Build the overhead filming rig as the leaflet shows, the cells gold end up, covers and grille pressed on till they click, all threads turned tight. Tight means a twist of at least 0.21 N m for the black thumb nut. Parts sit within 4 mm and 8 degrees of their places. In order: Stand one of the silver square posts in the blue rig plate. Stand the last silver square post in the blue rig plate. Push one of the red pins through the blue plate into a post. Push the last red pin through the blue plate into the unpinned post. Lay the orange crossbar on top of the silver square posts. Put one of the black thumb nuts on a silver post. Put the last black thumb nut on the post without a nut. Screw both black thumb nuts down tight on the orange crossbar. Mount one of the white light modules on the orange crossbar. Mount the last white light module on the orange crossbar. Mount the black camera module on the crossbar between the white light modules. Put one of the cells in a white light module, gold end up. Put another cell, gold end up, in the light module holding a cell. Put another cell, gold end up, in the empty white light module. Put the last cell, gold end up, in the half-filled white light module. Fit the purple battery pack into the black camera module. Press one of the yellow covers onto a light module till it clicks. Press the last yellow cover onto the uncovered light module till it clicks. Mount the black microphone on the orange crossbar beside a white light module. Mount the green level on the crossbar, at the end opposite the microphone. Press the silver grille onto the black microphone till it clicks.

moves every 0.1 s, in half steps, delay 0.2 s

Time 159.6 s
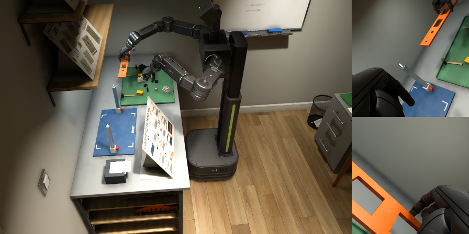C544 R403786704500600500400500499032t513508604i513567605m505538553r491535547l482535543e485744754 L457760604500600500592500460014t513479605i512442605m506464562r491466556l482467550e531730541

R494416508500504500500
R496430506
R498444504
R500458504500502500500
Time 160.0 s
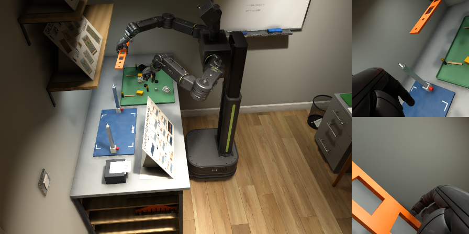C544 R402771705500600500400500501032t513508604i513567605m505538553r491535547l482535543e485736753 L457760604500600500592500460014t513479605i512442605m506464562r491466556l482467550e531730541

hold
hold
hold
hold
